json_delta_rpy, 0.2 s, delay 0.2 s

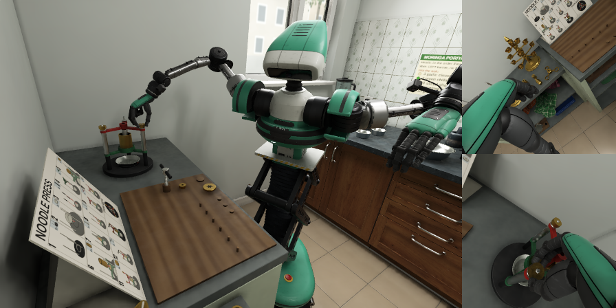R 387 -562 231, 0 0 -100, 86 -51 0, 21, tips 14 29 124, 24 64 125, 6 65 125, -10 42 56, -22 42 51. L 322 411 321, 1 0 -100, -87 50 -1, 96, tips 15 12 123, 21 -106 124, 4 -106 125, -13 -107 122, -28 -104 102. Base. Camera 1003 339 539, -77 -51 -39, -57 82 5

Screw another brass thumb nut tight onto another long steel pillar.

{"right": {"position": {"x": -0.5, "y": 0.3, "z": 0.0}, "grip": 0.06, "thumb": {"thumb_x": 1.1, "thumb_y": 1.5, "thumb_z": -1.0}, "index": {"index_x": 0.3, "index_y": -1.3, "index_z": -0.3}, "ring": {"ring_x": -0.9, "ring_y": 1.6, "ring_z": -1.3}}}
